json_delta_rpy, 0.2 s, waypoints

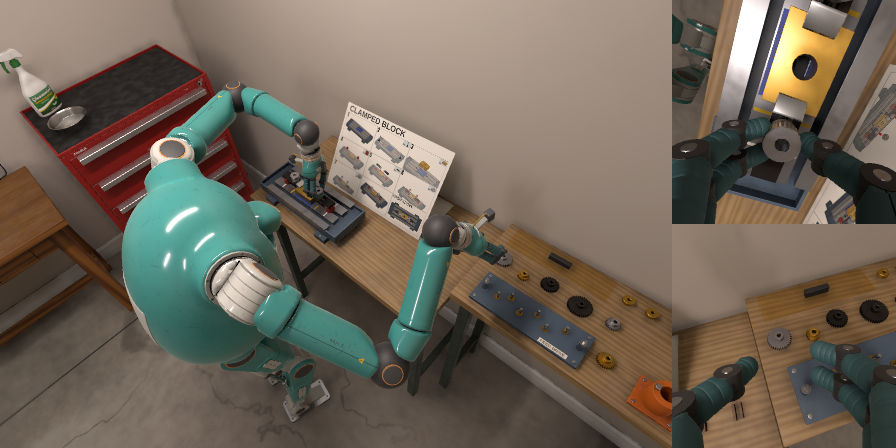R 563 -391 231, 69 -6 -72, -9 -100 0, 41, tips 0 -30 145, 12 29 146, -12 29 147. L 384 129 122, 0 0 -100, 89 46 0, 21, tips 0 19 145, 12 -18 147, -12 -18 146. Base. Camera 5 -710 1066, 28 56 -78, 82 -56 -11

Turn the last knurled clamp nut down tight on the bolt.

{"right": {"position": {"x": 0.0, "y": 0.0, "z": -0.5}, "thumb": {"thumb_x": 0.0, "thumb_y": -0.9, "thumb_z": -0.1}, "index": {"index_x": 0.0, "index_y": 0.1, "index_z": -0.1}, "middle": {"middle_x": 0.0, "middle_y": -0.1, "middle_z": 0.1}}, "left": {"position": {"x": 0.0, "y": -0.9, "z": 0.2}, "rotation": {"roll": 0.0, "pitch": -0.1, "yaw": -28.2}, "grip": 0.05, "thumb": {"thumb_x": 0.0, "thumb_y": -16.3, "thumb_z": -6.4}, "index": {"index_x": 0.0, "index_y": 13.8, "index_z": -4.9}, "middle": {"middle_x": 0.0, "middle_y": 11.2, "middle_z": -3.8}}, "base": {"forward": -0.1, "left": -0.1, "turn_left": 0.0}}
